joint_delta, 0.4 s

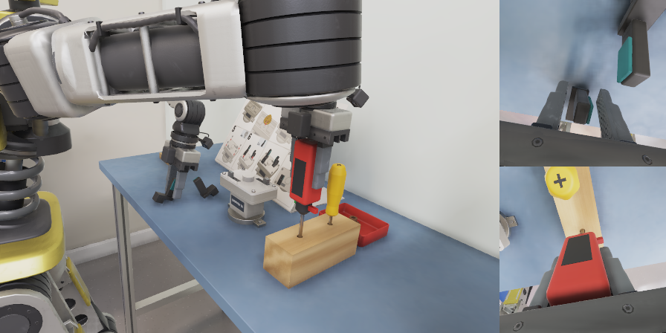R joints 107 59 -103 109 -81 88 -138, 419 -262 1040, 0 0 -100, 12 -99 0, 42. L joints 93 33 -120 116 94 -64 84, 306 113 875, -23 -2 -97, 11 -99 0, 36. Torso joints 455. Base. Camera 46 -682 1256, 49 80 -35, 86 -50 6

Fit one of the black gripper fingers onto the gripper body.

R488499463504479457501490 L501500501501502498501464
